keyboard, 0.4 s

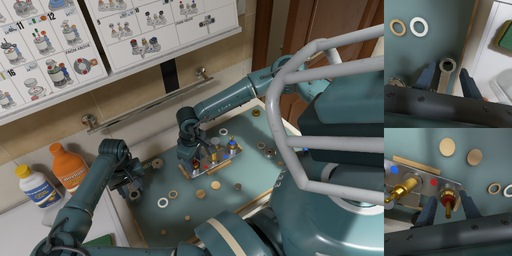R -62 752 559, 0 100 0, -48 0 -88, 47. L -267 756 465, 0 100 0, -89 0 -45, 50. Base. Camera 1661, -7 72 69, 100 9 0

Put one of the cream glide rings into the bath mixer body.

R> r7 z2
